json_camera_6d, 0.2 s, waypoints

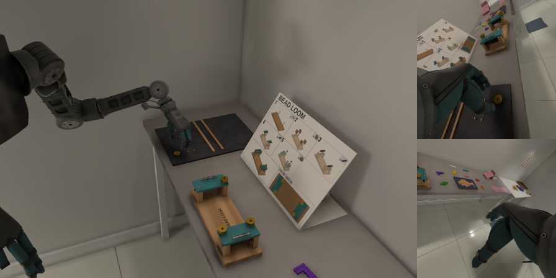R -368 226 677, 0 83 56, 85 30 -43, 96, tips 15 -12 123, 24 105 124, 6 106 125, -10 40 66. L -119 16 1402, -1 83 56, -78 -36 51, 42, tips 15 -18 125, 24 -75 125, 6 -75 125, -10 -40 66. Base. Camera 866, 0 -83 -56
{"right": {"position": [-0.368, 0.226, 0.677], "rotation": [0.522, -0.476, 0.708, 0.853, 0.296, -0.430], "gripper": 0.096, "thumb": [0.015, -0.012, 0.123], "index": [0.024, 0.105, 0.124], "middle": [0.006, 0.106, 0.125], "ring": [-0.010, 0.040, 0.066]}, "left": {"position": [-0.119, 0.016, 1.402], "rotation": [-0.626, 0.430, -0.651, -0.780, -0.358, 0.514], "gripper": 0.042, "thumb": [0.015, -0.018, 0.125], "index": [0.024, -0.075, 0.125], "middle": [0.006, -0.075, 0.125], "ring": [-0.010, -0.040, 0.066]}, "base": [0.000, 0.000, 0.000]}

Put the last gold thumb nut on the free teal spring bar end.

{"right": {"position": [-0.369, 0.226, 0.676], "rotation": [0.522, -0.476, 0.708, 0.853, 0.296, -0.430], "gripper": 0.096, "thumb": [0.015, -0.012, 0.123], "index": [0.023, 0.106, 0.124], "middle": [0.006, 0.106, 0.125], "ring": [-0.010, 0.040, 0.066]}, "left": {"position": [-0.124, 0.038, 1.409], "rotation": [-0.619, 0.432, -0.656, -0.785, -0.355, 0.508], "gripper": 0.042, "thumb": [0.014, -0.017, 0.125], "index": [0.024, -0.075, 0.125], "middle": [0.006, -0.076, 0.125], "ring": [-0.010, -0.040, 0.066]}, "base": [0.000, 0.000, 0.000]}
